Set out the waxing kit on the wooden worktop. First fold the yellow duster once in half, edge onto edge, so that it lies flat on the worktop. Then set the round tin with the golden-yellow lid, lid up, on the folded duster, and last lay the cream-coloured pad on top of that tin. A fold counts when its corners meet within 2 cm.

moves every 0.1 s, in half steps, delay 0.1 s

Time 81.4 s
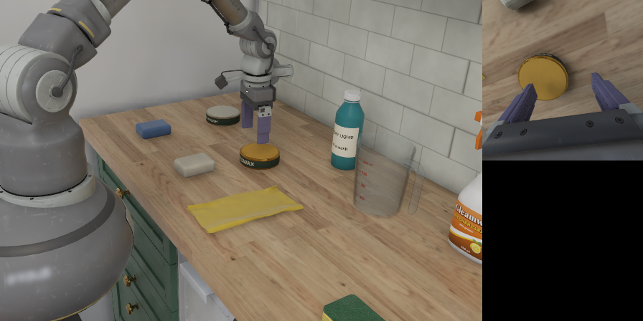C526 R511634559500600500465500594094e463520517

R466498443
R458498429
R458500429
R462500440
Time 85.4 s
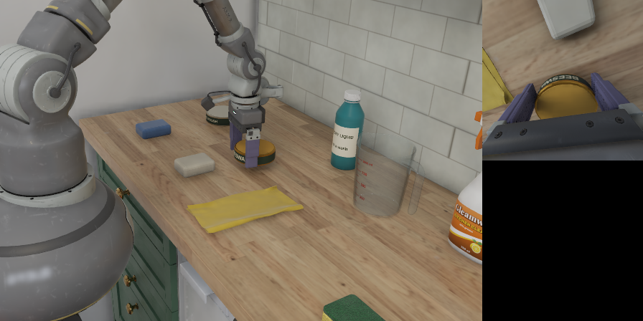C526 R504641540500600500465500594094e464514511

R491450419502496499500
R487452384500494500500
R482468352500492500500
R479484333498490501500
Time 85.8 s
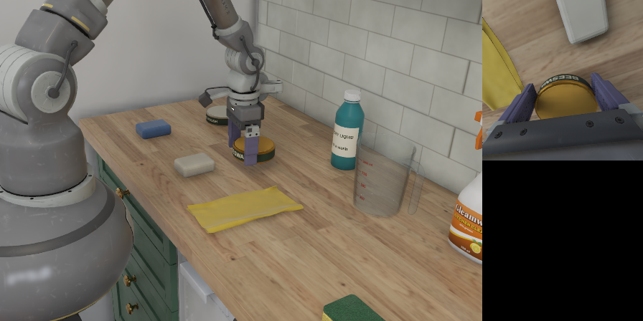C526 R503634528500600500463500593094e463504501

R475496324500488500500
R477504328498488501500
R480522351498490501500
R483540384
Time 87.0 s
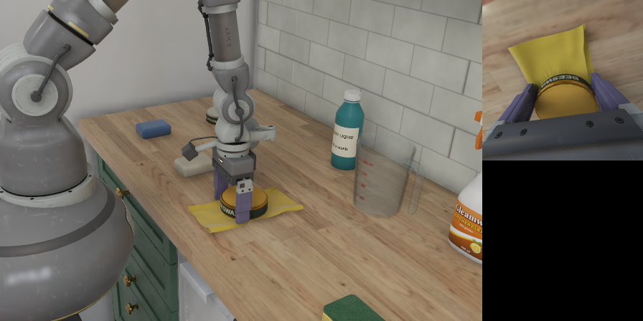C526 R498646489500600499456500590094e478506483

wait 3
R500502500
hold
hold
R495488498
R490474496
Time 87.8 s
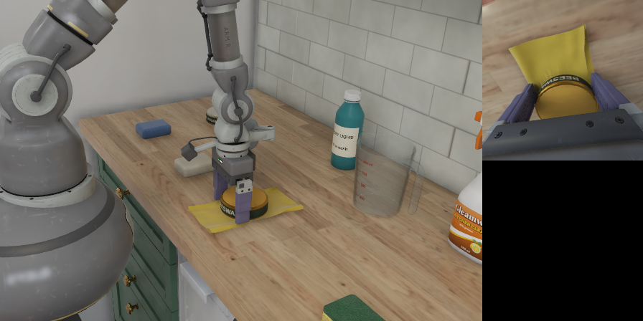C526 R498646489500600499456501590094e477505483

R486452493
R485432495
R479418513500498500500
R468416539500496500497
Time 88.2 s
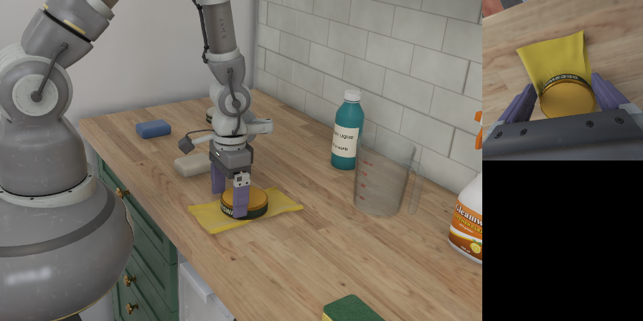C526 R496641488500600500456500590094e473501481

R451438581500494500500
R437466619500492500494
R426490647500492500500
R423504659500490500500
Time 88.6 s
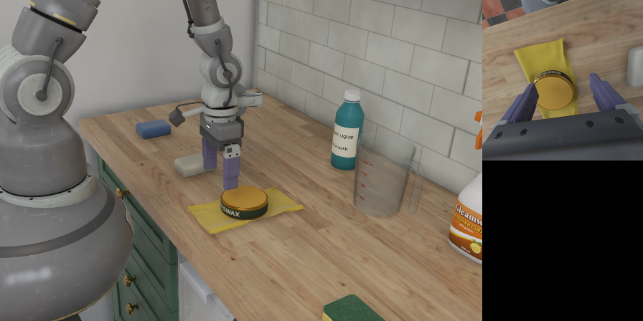C526 R489630500500600500453500588088e458493487

R422506657500490500500
R426508647501490502500
R438506623501492502500
R453506595503494501497
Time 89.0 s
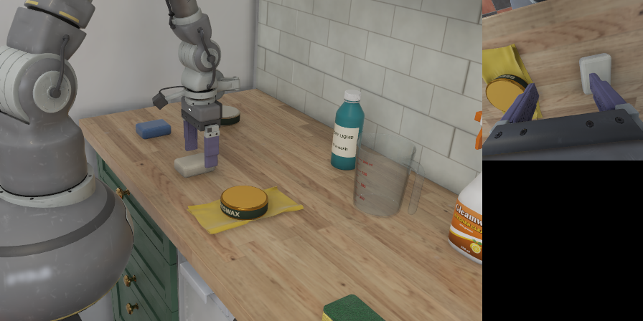C526 R478631524500600499449501586088e449496501

R470502560
hold
hold
R499500503500500500500
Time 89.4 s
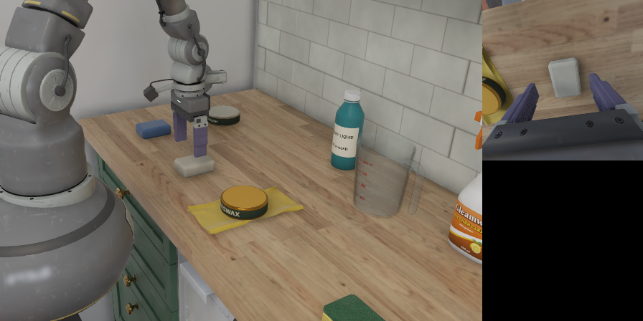C526 R473632533500600500447500585085e446498504

hold
hold
hold
hold
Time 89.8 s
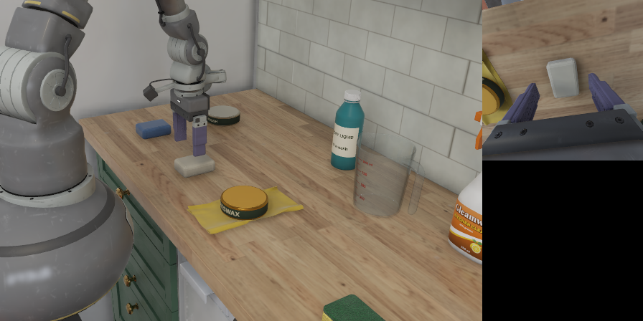C526 R473632533500600500447500585085e446498504

R522500495500502500493
R547500489500506500478
R582502479500510500500
R612506471500516500464
R631510461500518500500
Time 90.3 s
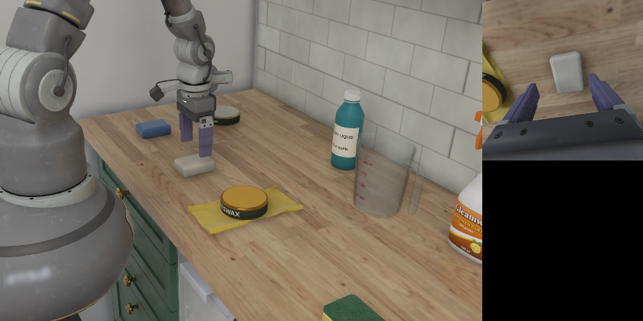C526 R478632532500600500449500586085e449499504

R641516453500518500473
R637520444500516500500
R630526438502516499494
R620530433501514497500
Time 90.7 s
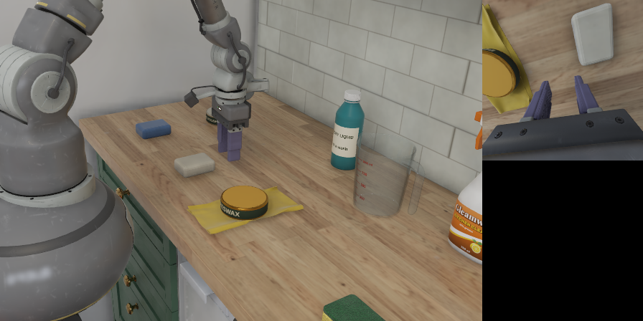C526 R501634525499600500458500591036e465505500

R609532434501512497497
R591528443499510498500
R570522454
R544514471
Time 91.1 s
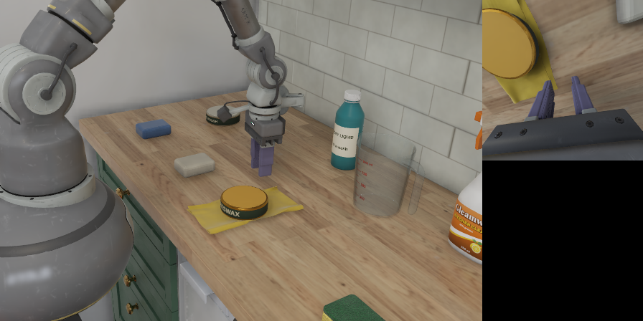C526 R516639516500600500463500593033e473510496

hold
hold
hold
hold
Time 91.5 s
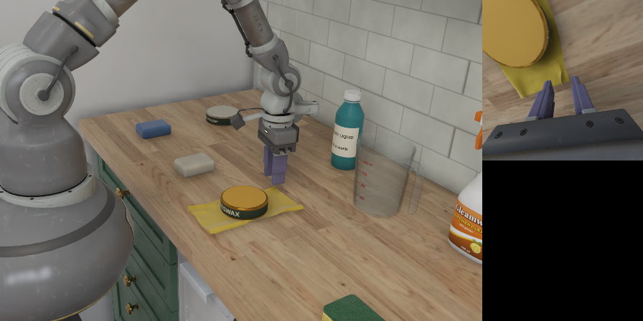C526 R521640513500600500465500594033e477512495

R500518500
R500534500
R496540506
R495534513
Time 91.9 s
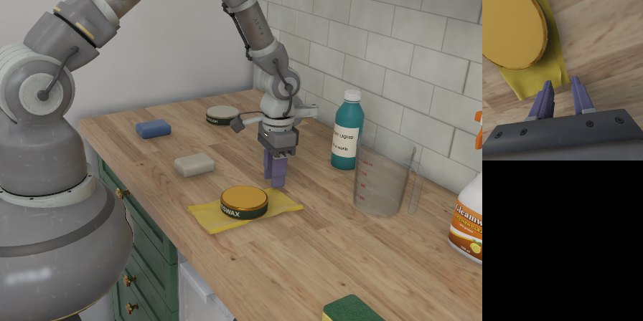C526 R521643513500600500465500594033e478513495

R491520521
R490512523
R492508523
R493506520
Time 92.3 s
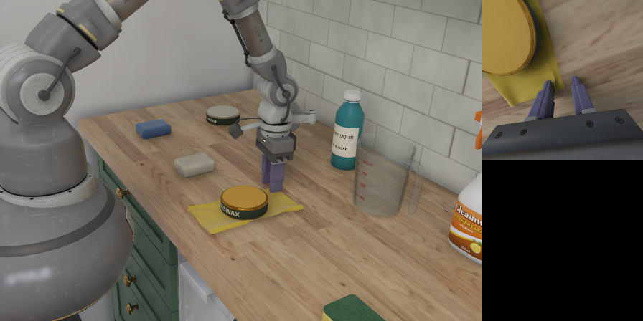C526 R520647516500600500465500594033e479516497

R495504513
R497500508
R499482503e490490502
R500462500e482474494
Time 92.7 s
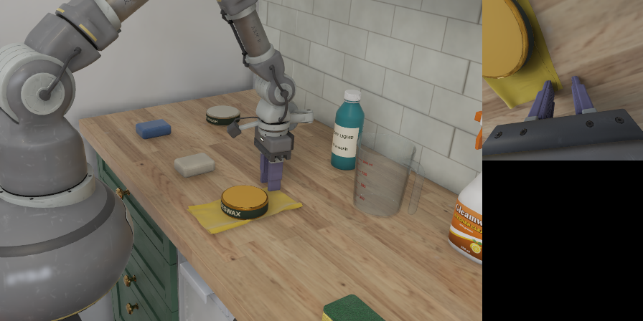C526 R520647518500600499465501594033e478517499

R502444495e476462488
R501438491
R503452490
hold
